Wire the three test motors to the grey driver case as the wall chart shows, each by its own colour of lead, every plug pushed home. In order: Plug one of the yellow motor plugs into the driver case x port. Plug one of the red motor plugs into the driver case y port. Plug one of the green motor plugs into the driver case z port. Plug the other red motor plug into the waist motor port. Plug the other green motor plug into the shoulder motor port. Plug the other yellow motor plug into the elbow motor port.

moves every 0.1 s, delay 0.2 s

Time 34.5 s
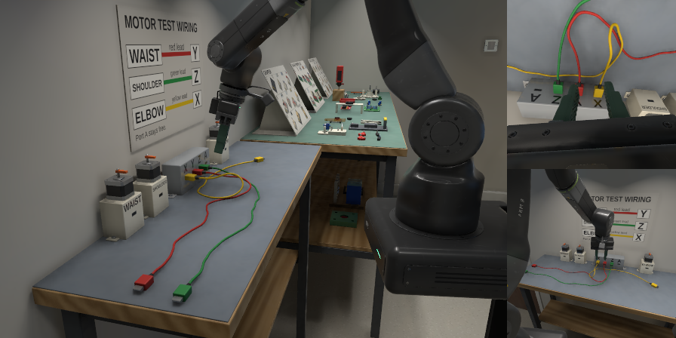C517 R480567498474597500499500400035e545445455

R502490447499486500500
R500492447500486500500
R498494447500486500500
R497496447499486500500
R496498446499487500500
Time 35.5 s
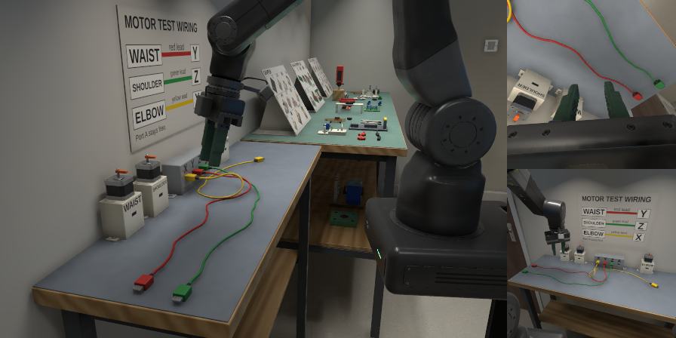C517 R479560441478597488550500413035e556438432

R486510449499486500500
R484513450499486500500
R481517454499486500500
R478521458499486500500
R477526467499487500500
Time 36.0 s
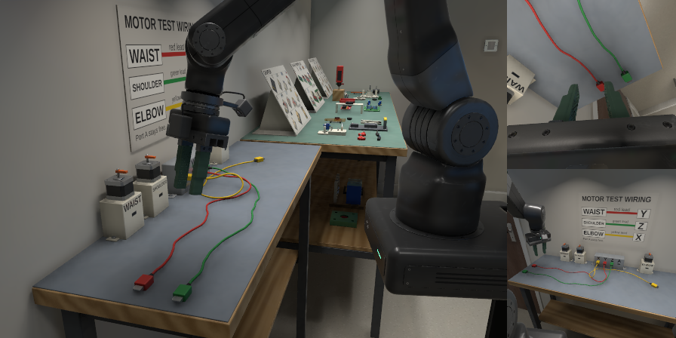C517 R473565412482597482571500429035e548441422

R477527478500487501500
R482523490500488501500
R488516498499490500500
R494508501
R498502501500498501500
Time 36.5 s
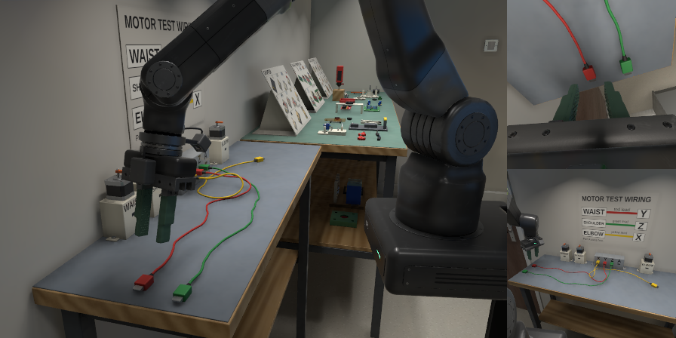C517 R461578397487597478586500449035e531451413

hold
hold
hold
hold
R502499502
hold
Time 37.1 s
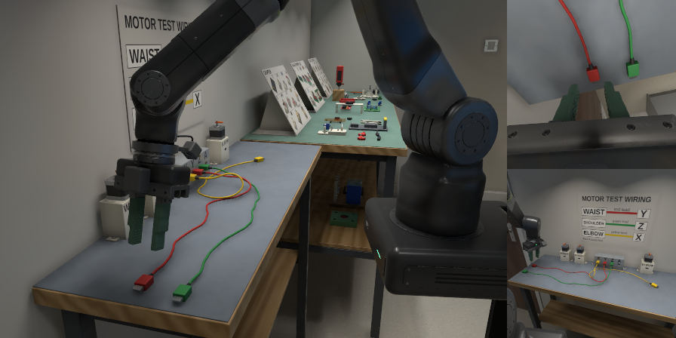C517 R459580397488597477589500454035e528453413

hold
hold
R500508498500497500500
R499517496500493500500
R499522495500491500500
R499522494499491500500
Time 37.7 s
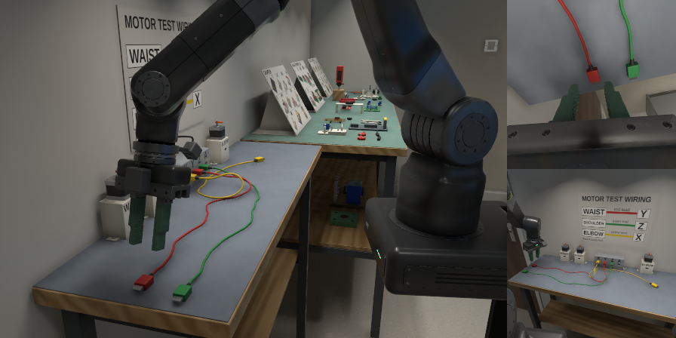C517 R459582397488597477590500456035e527454413

R499519495499492500500
R499516496500494500500
R500511498
R501506499
R501502500
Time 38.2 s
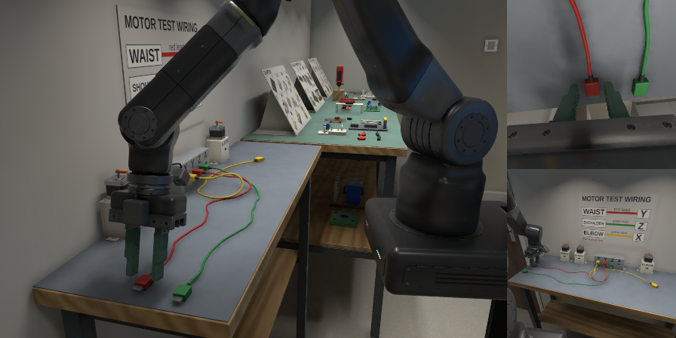C517 R458593394493597475595499470035e518461410

hold
hold
hold
R501499501500500501465
hold
R501499500
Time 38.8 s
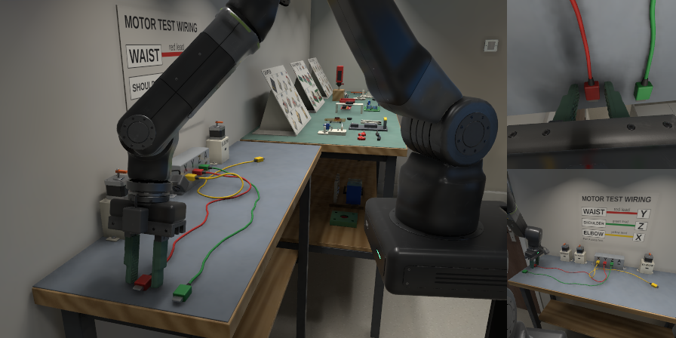C517 R458595394493597475595500470035e517463410

hold
hold
hold
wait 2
R501493501500505500500
R501486503500511500500
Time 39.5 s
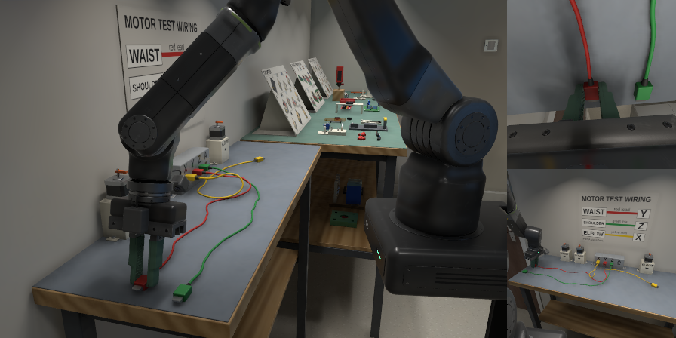C517 R458595393492597475595500470019e518462410

R502481506500516500500
R503478510500518500500
R503478515500519500500
R503479519500519500500
R503482522500519500500
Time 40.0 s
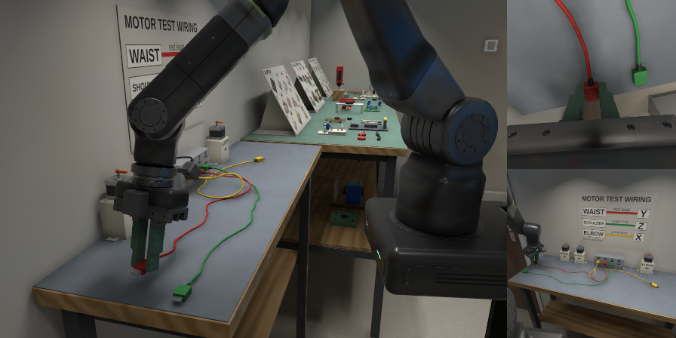C517 R459588396487597478587500450019e524457411

R504485524500519500500
R504488526500518500500
R504490527500518500500
R502493528500519500500
R502496528501519500500
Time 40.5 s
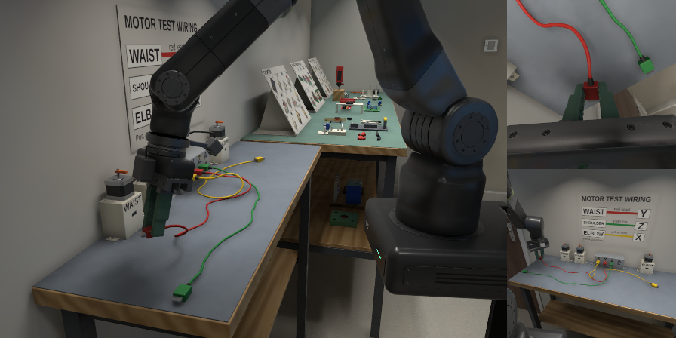C517 R460579408480597483563500423019e531450417

R501499528501519500500
R500501528500519500500
R498504528500519500500
R497507527500519500500
R494510524500519500500
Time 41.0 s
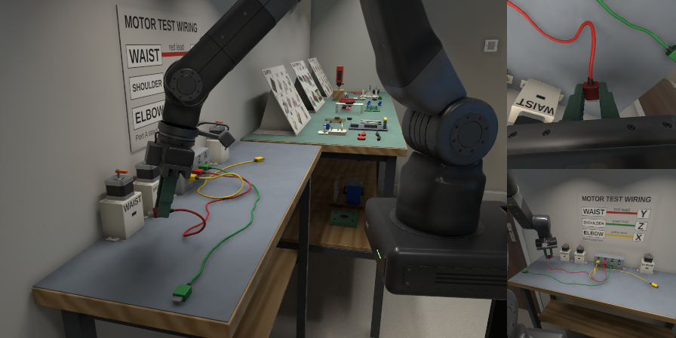C517 R460577423476597492531500405019e533449422

R492513522500519500500
R489513518501519500500
R487511513501518501500
R487508507500517501500
R490505505500516500500
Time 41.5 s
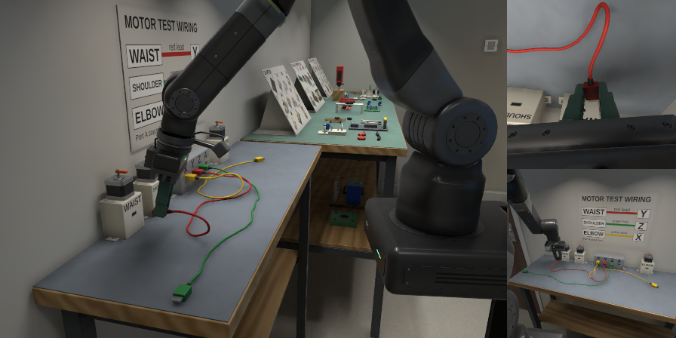C517 R456583436475597501495500400019e526453425

R494502503500510500500
R496501501500504500500
hold
hold
hold
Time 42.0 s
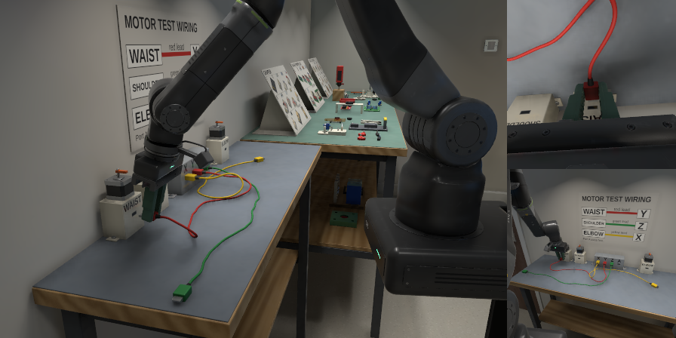C517 R450586438476597507473500404019e521457425

hold
R498499502
R495498504
R494498504
R495499503
R495500502
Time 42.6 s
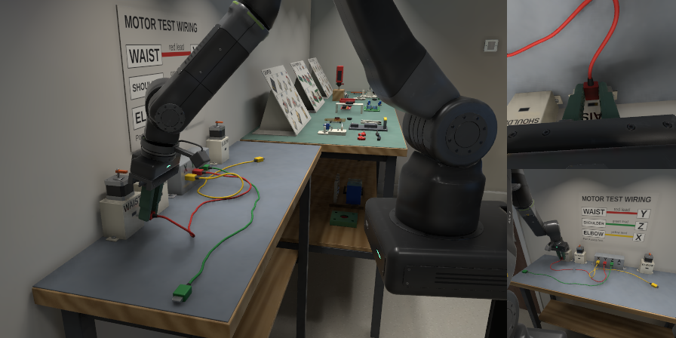C517 R449586439476597507473500404019e520457425

R494499502
R494499502
R493499503
R492499503
R490499503
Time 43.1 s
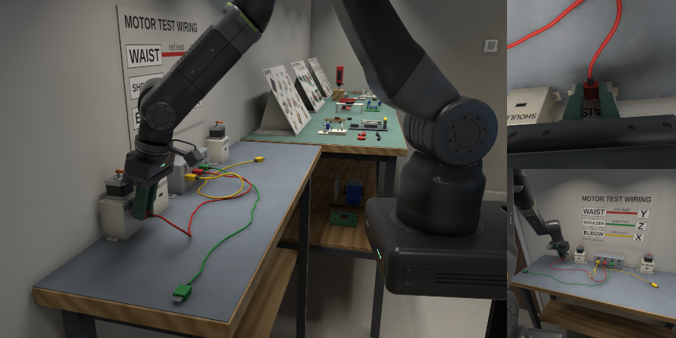C517 R446586440477597507473500404019e519459426

hold
R494499502
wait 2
R498499501
R502499500
hold
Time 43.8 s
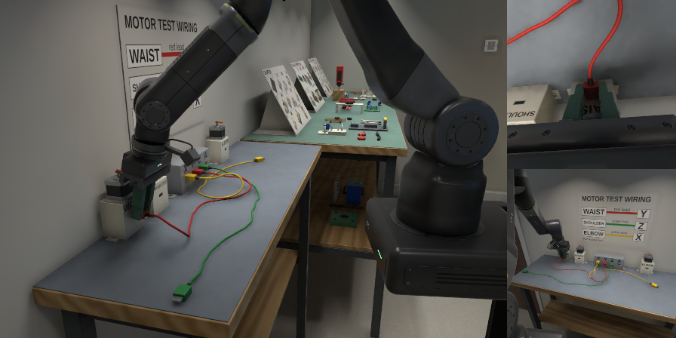C517 R445586440477597506473500404019e518459426

hold
hold
hold
R502499500500500501516
hold
hold
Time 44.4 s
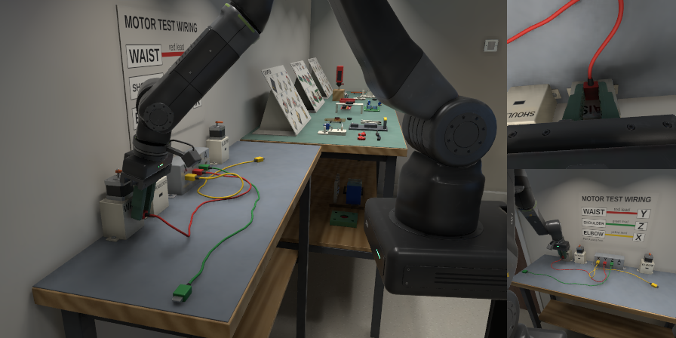C517 R445586440475597507473500404019e518459426

hold
hold
hold
hold
hold
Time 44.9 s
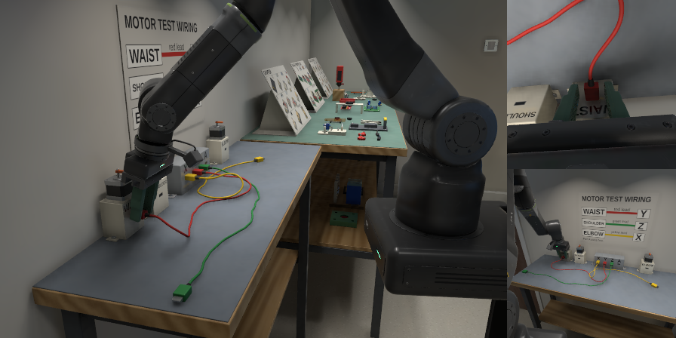C517 R445586440475597507473499404035e519458426

hold
R505494499500498500500
R509488496500496500500
R514483492500490500500
R517482487500485500500
R518482483500483500500
R519484479500482500500
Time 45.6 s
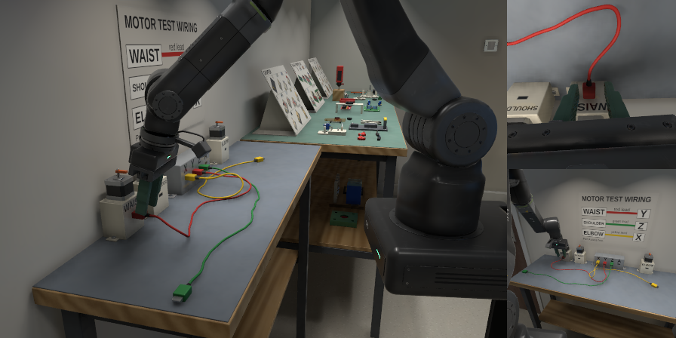C517 R450581437474597504484500401035e523455426

R520487477500482500500
R519489476500482500500
R518491474500482499500
R518493474500482499500
R518495473500482500500
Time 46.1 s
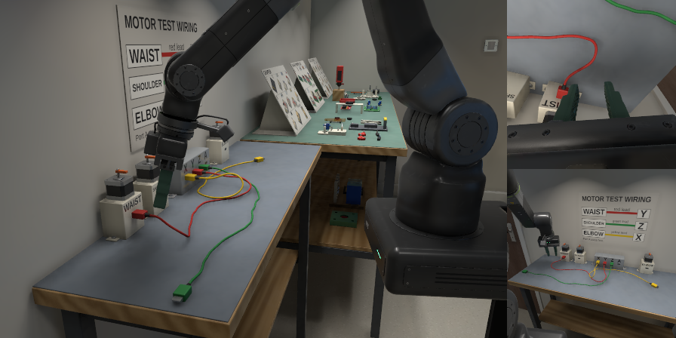C517 R460573425474596495518500402035e535447423

R517496472500482500500
R516497472500483500500
R516499472499483500500
R515501471499482500500
R514502471500482500500
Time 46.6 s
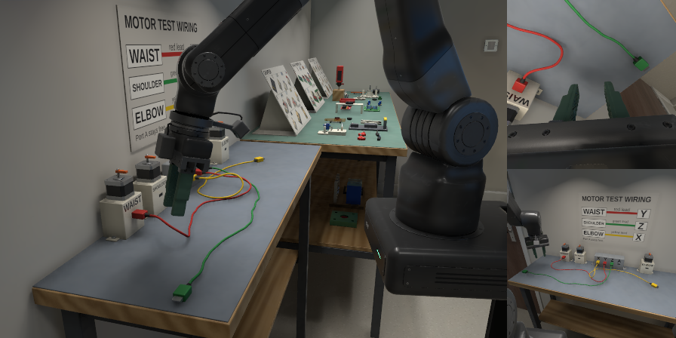C517 R469571410477597488549501413035e542444419

R514505472500482500500
R513508473499482500500
R509512476499482499500
R505515481500483500500
R501514489500485500500
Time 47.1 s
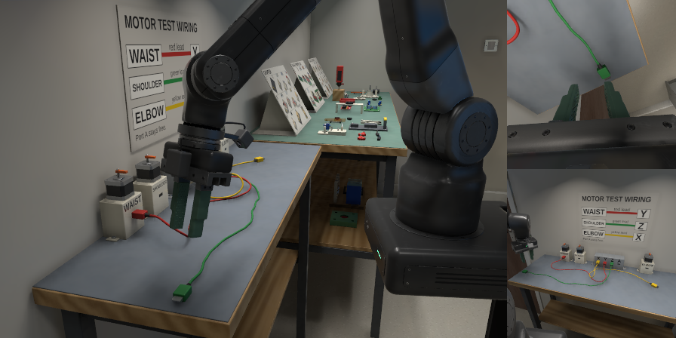C517 R476575395483597480576500435035e543444414

R499510496500487500500
R499505500499493500500
hold
R501499501500500500500
hold
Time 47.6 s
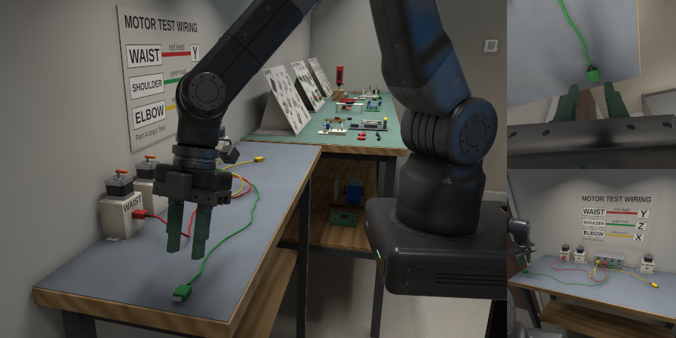C517 R476580390488597477588500453035e537448410

hold
R500507498500496500500
R499516495500492500500
R498521494500490500500
R499522494500490500500
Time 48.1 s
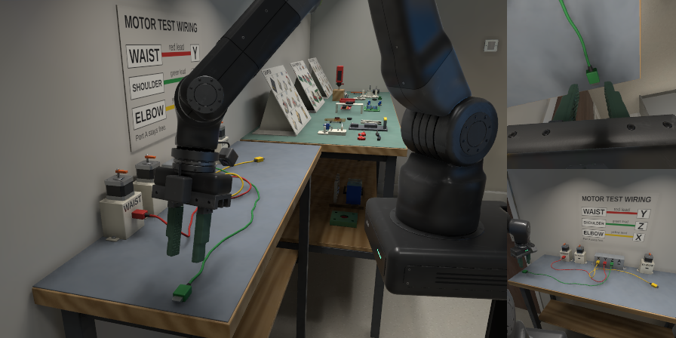C517 R476583389489597477590500457035e536449410

R500520495500491500500
R500516496499493500500
R500510498
R501506500500499501500
hold
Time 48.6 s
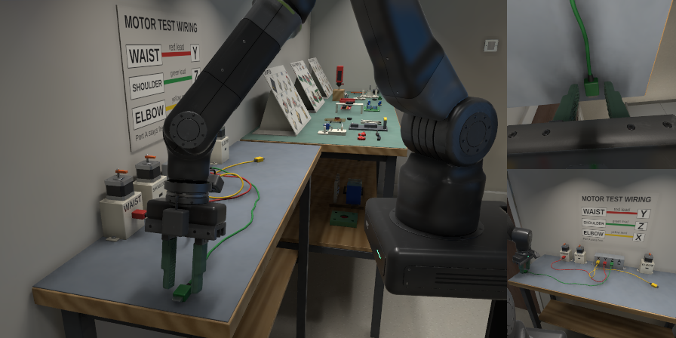C517 R475593386493597475596499472035e527456406

hold
hold
R501499501500500500465
hold
hold
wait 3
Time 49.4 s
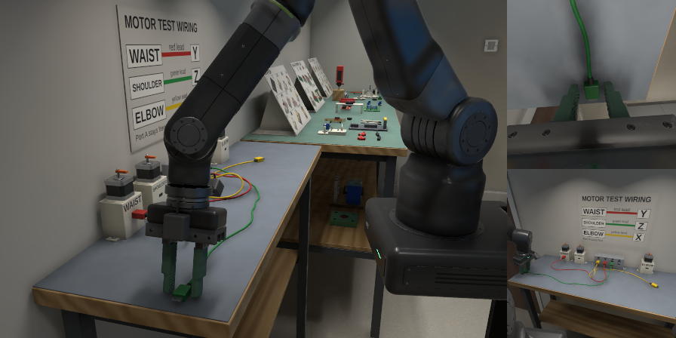C517 R475594386493597475596500472025e526457405

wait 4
R501491503500506500500
R501482507500512500500
R501476516500516500500
R500475526500518500500
R499477534500519500500
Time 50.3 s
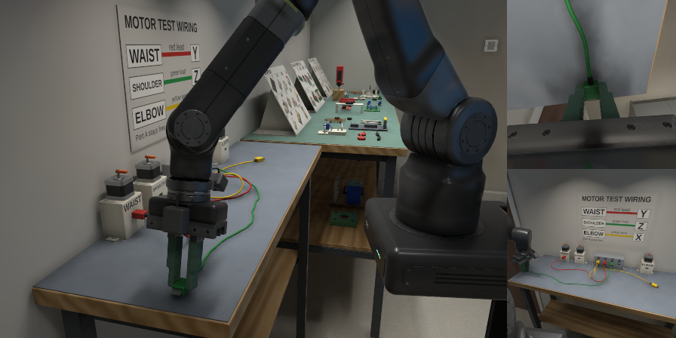C517 R475591388491597476593500464019e529454406

R499481538500519500500
R499485540500519500500
R498488541500519500500
R498491542501519500500
R498493542501519500500
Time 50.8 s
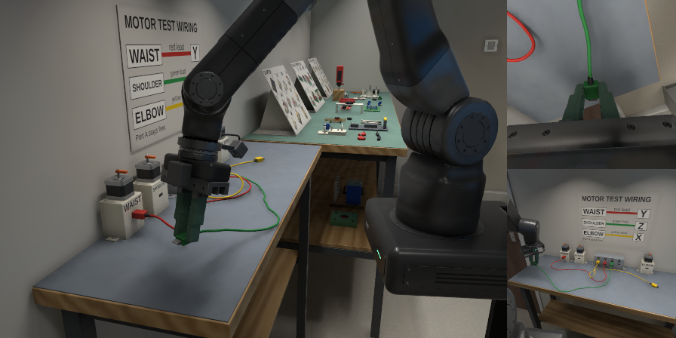C517 R474580406483596480575500433019e537447417

R497495542500519500500
R497497543500519500500
R496499543501519500500
R496500543501519500500
R494502542501519501500
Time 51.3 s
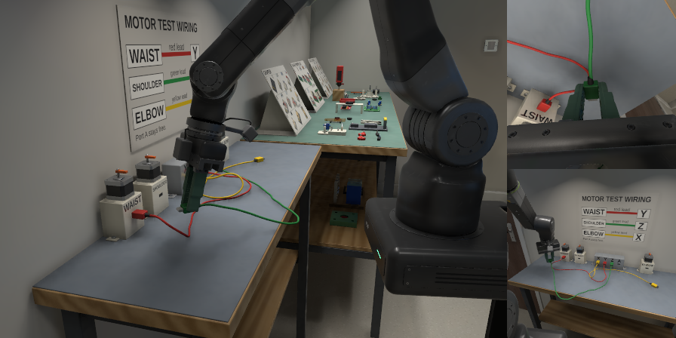C517 R472577429477597487546499411019e539445427

R493504542500519501500
R492508541500519500500
R490511539501519500500
R487512533501519500500
R485513526500519500500
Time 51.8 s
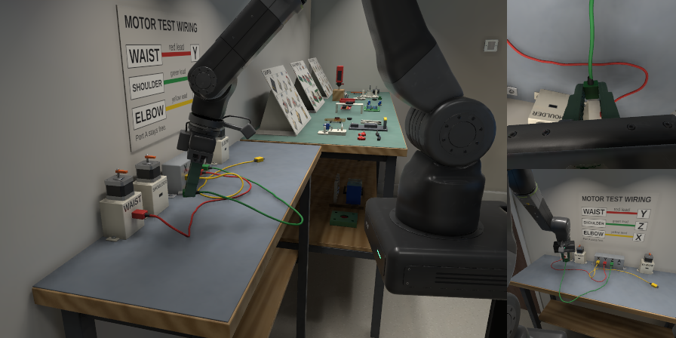C517 R468579452474597496511499401019e535447435

R484511517500518500500
R486508510501516501500
R490504505501510501500
R494502502500505500500
hold
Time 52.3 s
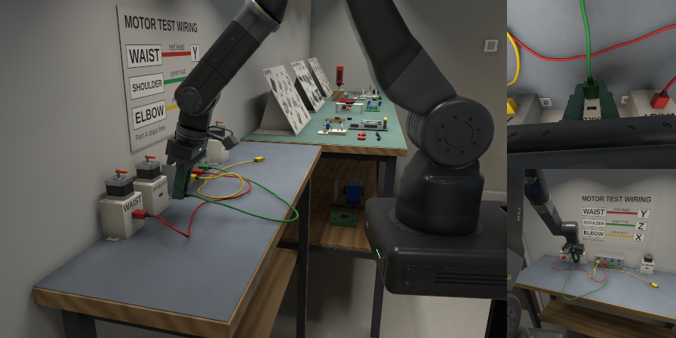C517 R460585465475597506477500403019e525454439

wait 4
R501499499
hold
R501499499
hold
hold
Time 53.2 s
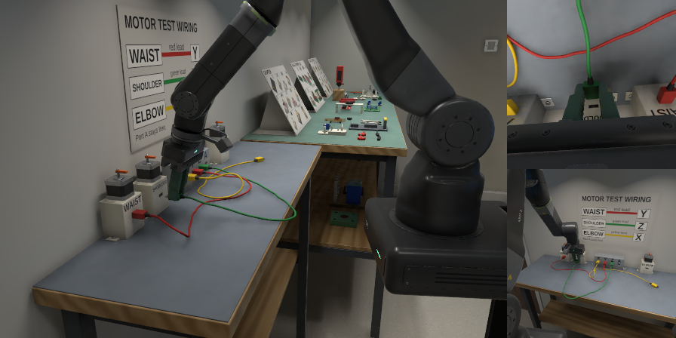C517 R458586465475597507472500404019e523455439

R498499501
R495498501
R494499502
R494499502
R494499502
R495499501
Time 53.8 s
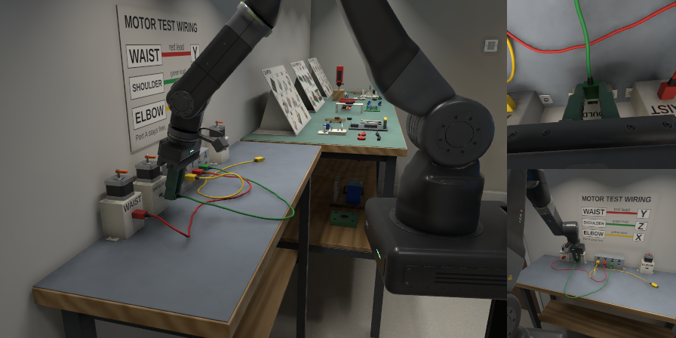C517 R456586466475597507472500404019e522455439

R494499501
R493499502
R491499502
R490499503
hold
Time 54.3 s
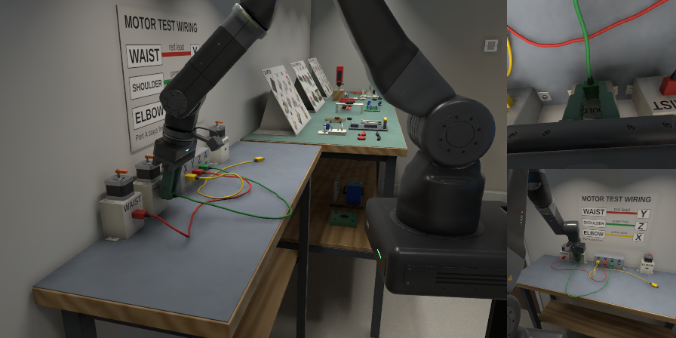C517 R454586466477597507472500404019e521457440

hold
R498499500
R502499499
hold
hold
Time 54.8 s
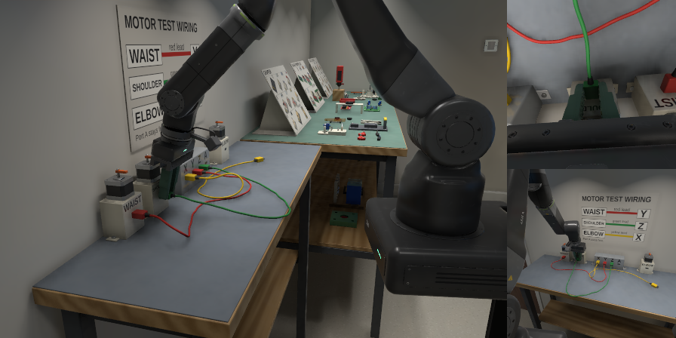C517 R452586466476597507472500404019e520457440

R502499499
hold
R502499499500500500516
hold
hold
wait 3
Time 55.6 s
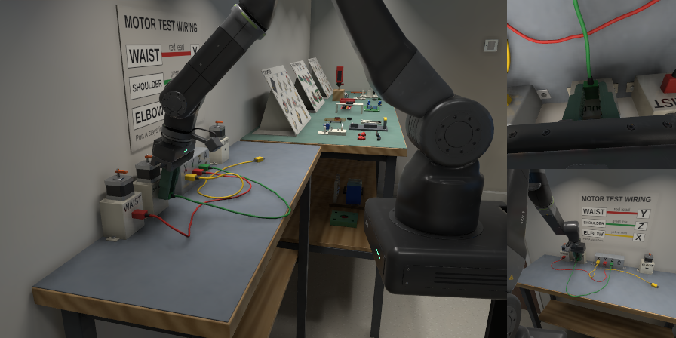C517 R453586466475597507472500404024e521457440

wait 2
R507492500500502500500
R513484501500505500500
R520479507500510501500
R525478514500516500500
R527479521500519500500
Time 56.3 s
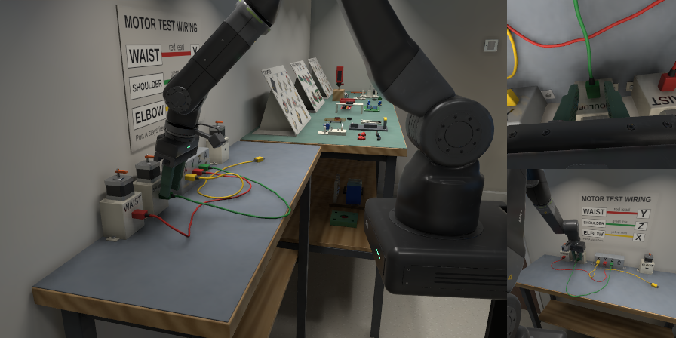C517 R455582466475597508469500405035e524454439

R526482527500519500500
R526485531500519500500
R525487534500519500500
R524489535500519499500
R523491536501519499500
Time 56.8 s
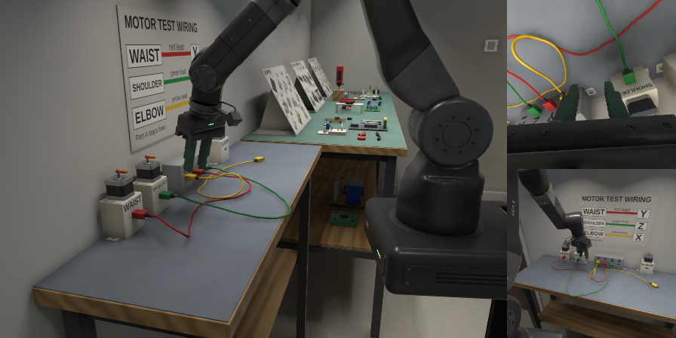C517 R469572479479597515439499421035e536447443

R521493536501519500500
R521494537500519500500
R521495538500519500500
R520496538501519500500
R519497538501518500500
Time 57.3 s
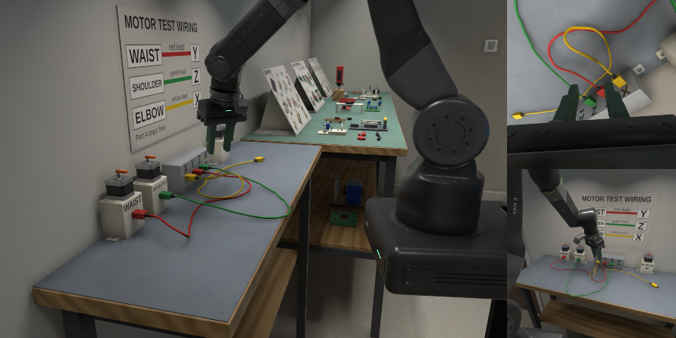C517 R481568499486597521415499447035e542445450

R518498538500518499500
R518500538500519499500
R517500539501519500500
R517500539501519500500
R517502539500519500500
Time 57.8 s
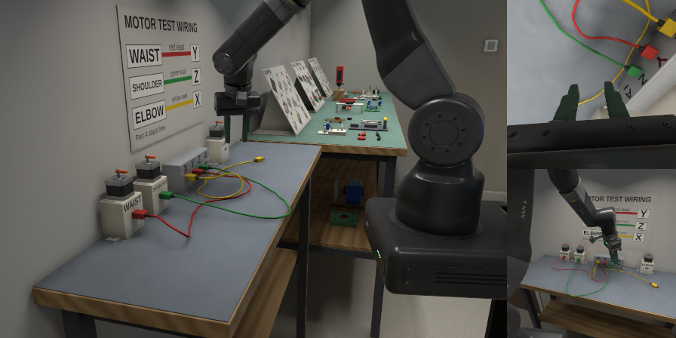C517 R491567520495597525402500481035e542447459

R516503539500519500500
R515504539501519500500
R514506539501519500500
R512507540501519500500
R510510540500519500500
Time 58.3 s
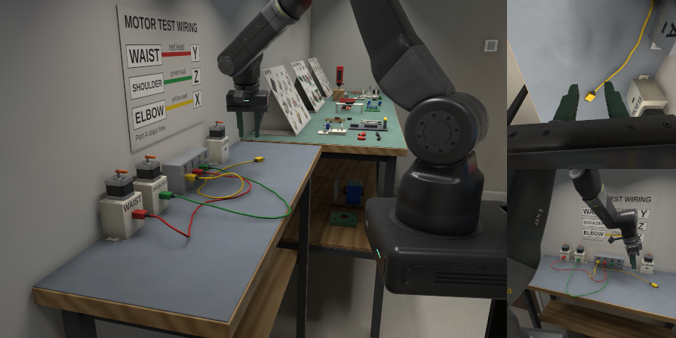C517 R499568543504597525401500517035e540453472

R509512538500518500500
R505515533501518500500
R501517526501518500500
R497516517501516500500
R496512508500514500500
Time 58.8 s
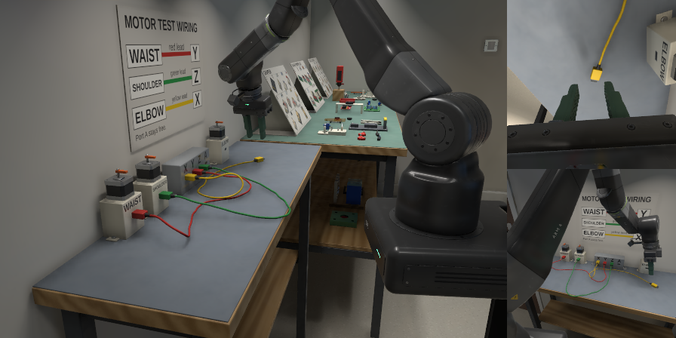C517 R504575564513597522414500551035e536464487

R498505502500508500500
hold
R501499499
hold
hold
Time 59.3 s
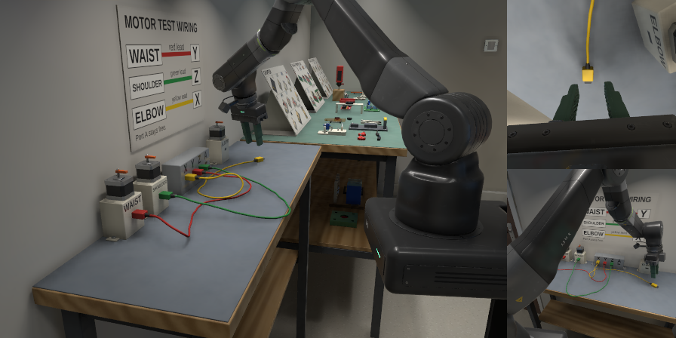C517 R502581569517597519426500567035e532471493

hold
hold
R500499498
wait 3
R504506498500502500500
R506515498500504500500
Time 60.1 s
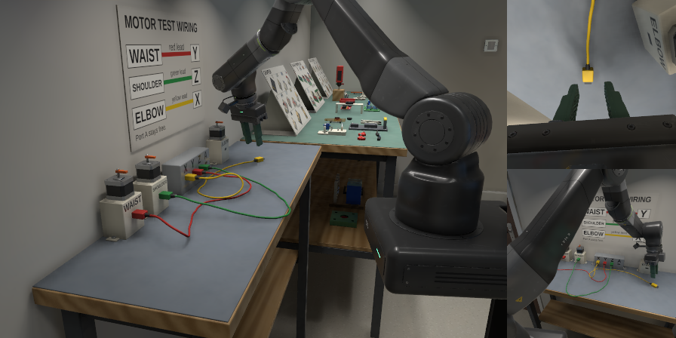C517 R502581569517597519425500567035e532471493

R506521500500505500500
R506521502501505500500
R505519502501504500500
R504515501500503500500
R503509501
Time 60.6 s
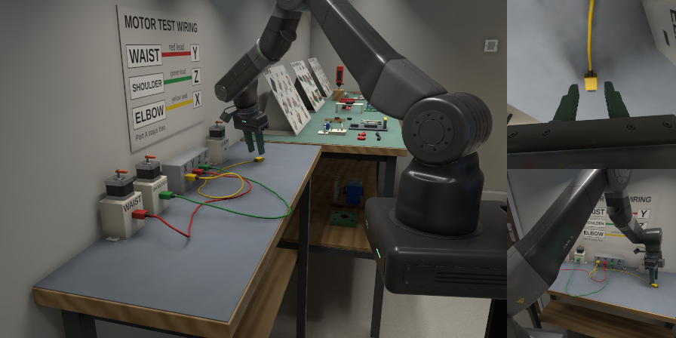C517 R504589569519597518430500572035e530476496

R502505500
hold
R501500499
hold
hold
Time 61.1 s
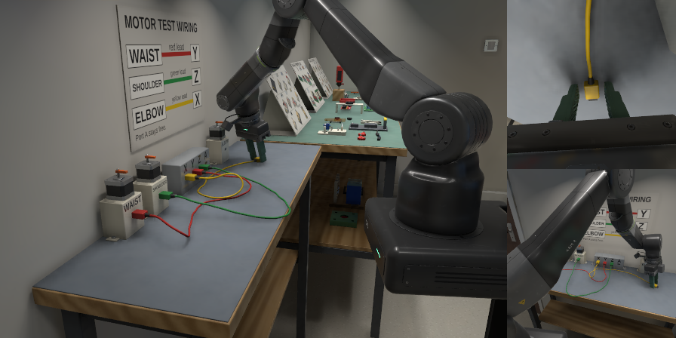C517 R505594570519597517432500573035e529479498

R501499499500500500465
hold
hold
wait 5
R500496499500494500500
R500493499500488500500
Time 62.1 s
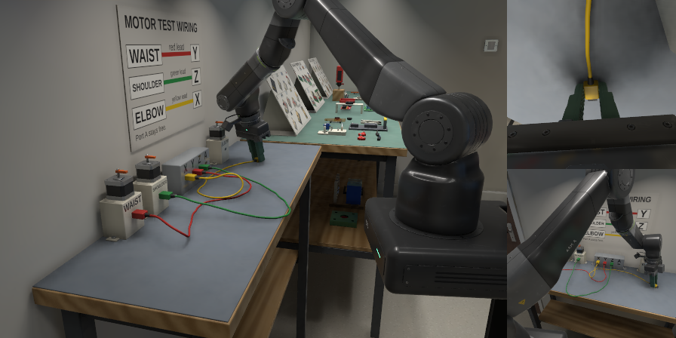C517 R506595570519597517432500573019e529479498

R501490499500485501500
R501489499500483501500
R501487499500481500500
R500487498500481500500
R500487498500481500500
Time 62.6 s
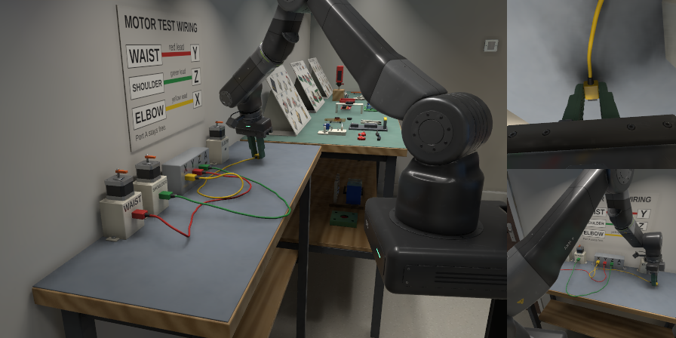C517 R505591570514597521418500557019e531475496

R500487498500481500500
R500486498500482500500
R500486497500482500500
R499487497500481500500
R498487497500481501500
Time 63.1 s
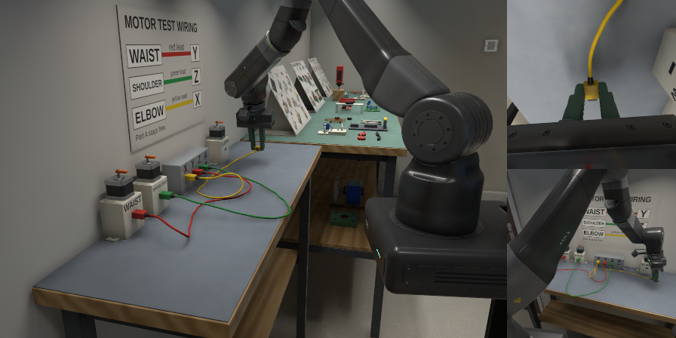C517 R505584570506597525403500524019e535469493

R497488496500481500500
R496488496500482500500
R494491495500482500500
R492494495500481500500
R490499495500481500500
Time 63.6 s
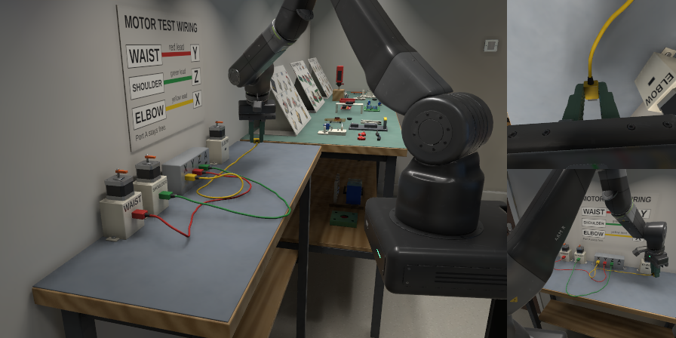C517 R503578568497597525401500488019e539463489

R490503497500481500500
R491506498500481500500
R492506499499481501500
R492507499499482501500
R492508500500482500500
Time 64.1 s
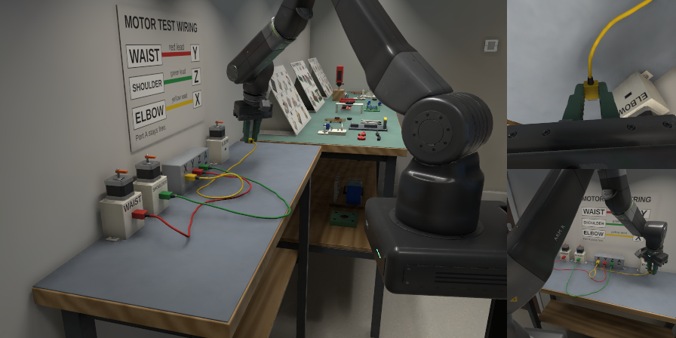C517 R498579567489597522411501454019e539464489

R492507500501481500500
R492506501500481500500
R492507501500481500500
R491506501500481500500
R492504501500481500500
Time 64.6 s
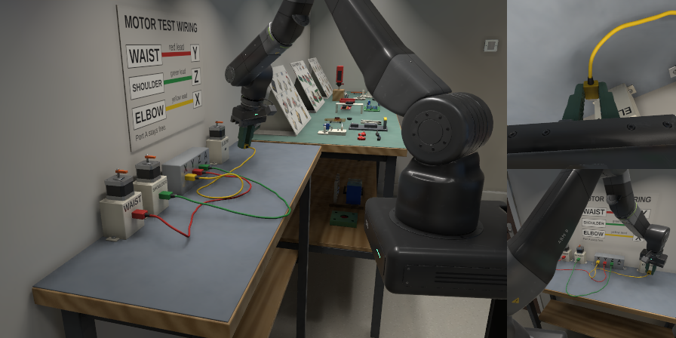C517 R493583567482597516433500425019e537468493

R492503501500482501500
R494502501500483501500
R496501501500484500500
R497500500500490500500
R498499499500496500500
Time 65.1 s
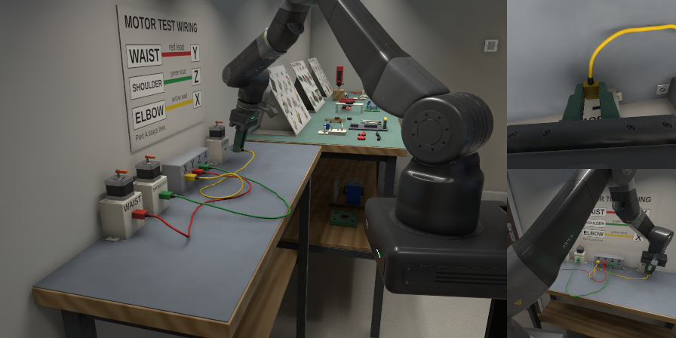C517 R488586568477597509463500407019e535472497

hold
hold
hold
R498498500
R495497500
R494497501
